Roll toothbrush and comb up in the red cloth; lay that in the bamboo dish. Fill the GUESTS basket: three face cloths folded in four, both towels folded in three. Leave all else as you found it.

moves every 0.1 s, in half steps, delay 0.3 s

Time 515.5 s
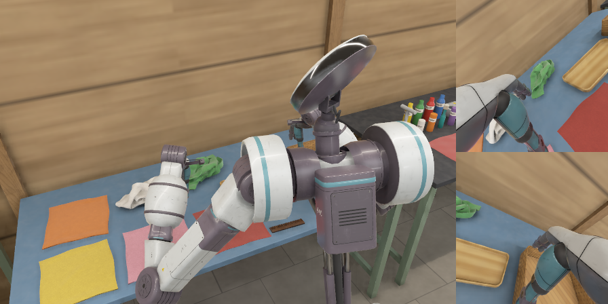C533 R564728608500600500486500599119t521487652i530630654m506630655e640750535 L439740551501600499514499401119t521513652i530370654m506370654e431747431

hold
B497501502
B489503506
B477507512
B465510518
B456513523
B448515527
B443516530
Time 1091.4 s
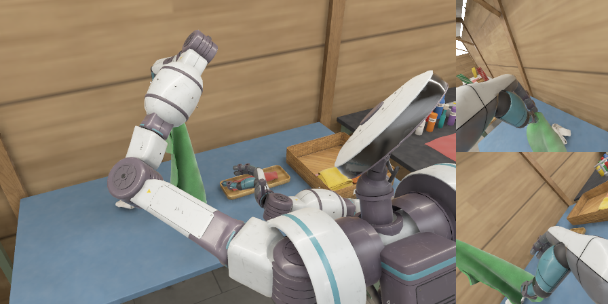C533 R490705519412517545545500589070t521513653i530603655m506603655e627736500 L436631549486594532596520482000t519448653i529432655m505443653e428650440

hold
hold
hold
hold
hold
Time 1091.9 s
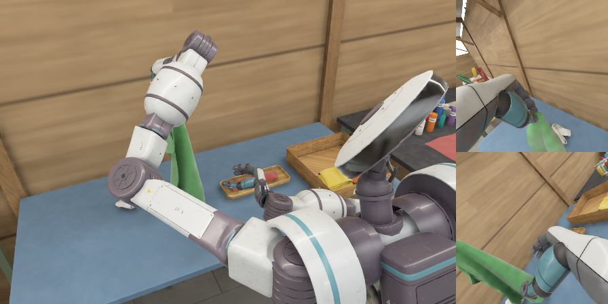C533 R490705519412517545545500589070t521513653i530603655m506603655e627736500 L436631549486594532596520482000t519448653i529432655m505443653e428650440

hold
hold
hold
hold
hold
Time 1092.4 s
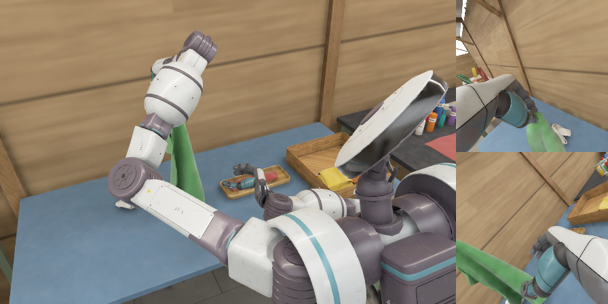C533 R490705519412517545545500589070t521513653i530603655m506603655e627736500 L436631549486594532596520482000t519448653i529432655m505443653e428650440

hold
hold
hold
hold
hold
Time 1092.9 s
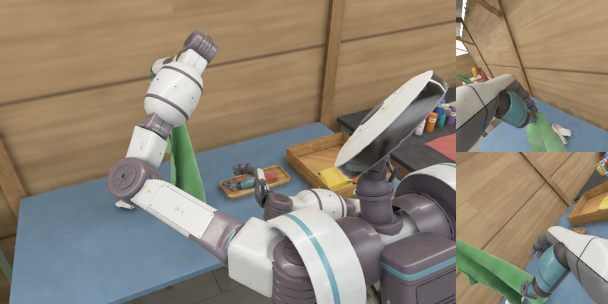C533 R490705519412517545545500589070t521513653i530603655m506603655e627736500 L436631549486594532596520482000t519448653i529432655m505443653e428650440

hold
hold
hold
hold
hold
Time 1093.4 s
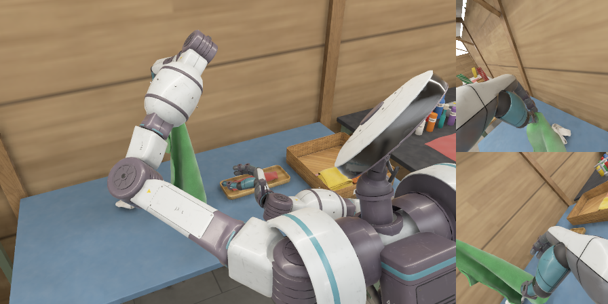C533 R490705519412517545545500589070t521513653i530603655m506603655e627736500 L436631549486594532596520482000t519448653i529432655m505443653e428650440

hold
hold
hold
hold
hold
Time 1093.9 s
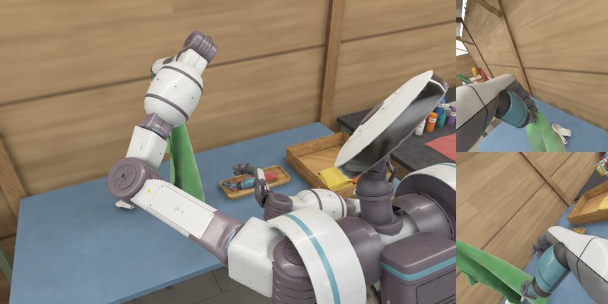C533 R490705519412517545545500589070t521513653i530603655m506603655e627736500 L436631549486594532596520482000t519448653i529432655m505443653e428650440

hold
hold
hold
hold
hold
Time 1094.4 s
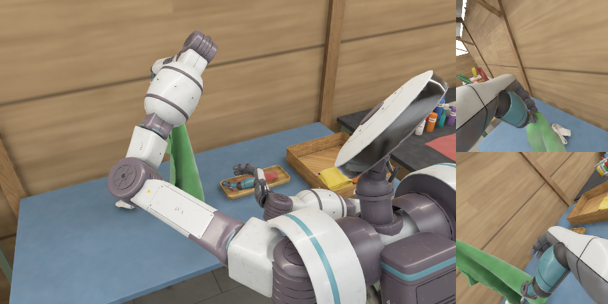C533 R490705519412517545545500589070t521513653i530603655m506603655e627736500 L436631549486594532596520482000t519448653i529432655m505443653e428650440

hold
hold
hold
hold
hold
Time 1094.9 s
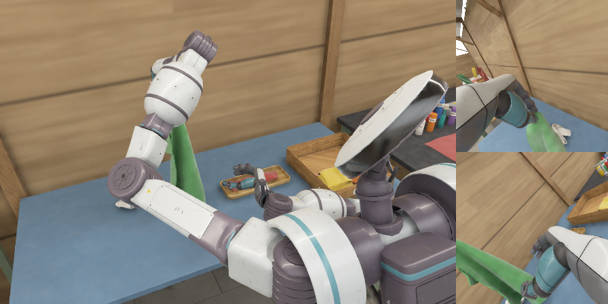C533 R490705519412517545545500589070t521513653i530603655m506603655e627736500 L436631549486594532596520482000t519448653i529432655m505443653e428650440

hold
hold
hold
R493498499500502500500t500502500i500498500m500498500 L503500501499498498500e499488498
R487494495500504500500t500506500i500495500m500494500 L507500501501494497500e498476496
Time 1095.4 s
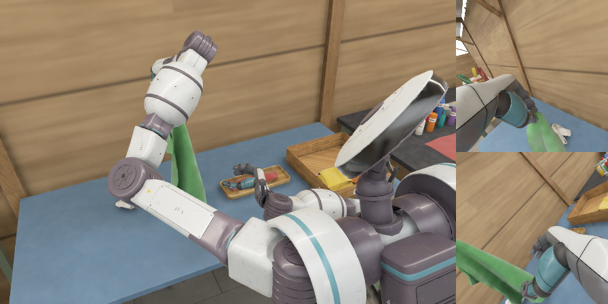C533 R490705519412517545545500589070t521513653i530603655m506603655e627736500 L436631549486594532596520482000t519448653i529432655m505443653e428650440

R479492492500508500500t500509500i500491500m500491500e458516488 L512498501501492497500e500466496
R474490490500510500500t500511500i500490500m500489500e446526476 L512500503501492497500e500460496
R473488488500510500500t500501500i500498500m500499500e440534463 L515500504500492496500e502458495
R471488489500510500500t500507499i500495499m500497499e438540453 L514502502500490496500e503460497
R471488489500512500500t500499500i500498500m500498500e434538450 L517502504500490496500e505462498
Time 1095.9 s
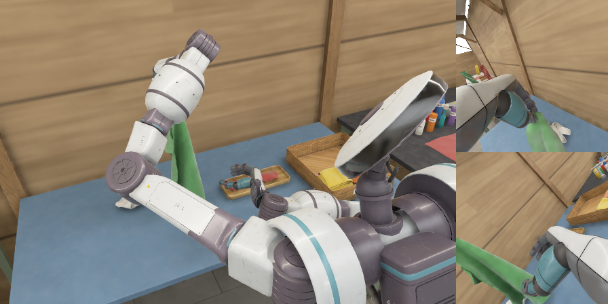C533 R487704518414517548549500587057t521519653i530597655m506596655e622737499 L438631549486594532597519487000t519448653i529432655m505443653e428646440

R471488489500514500500t500503500i500495500m500495500e436522463 L517502504500492496500e506464499
R472488491501514502500t500503500i500496500m500496500e438504479 L518500505501492497500e507466501
R472488491501514502500t500504500 L518502505501492497500e509468500
R472488491500514500500t501510499i500494499m500496499 L519506505501494497500e508476503
R470484491500514500500t500499500i501500500m500499500 L519506505501494497500e508476503
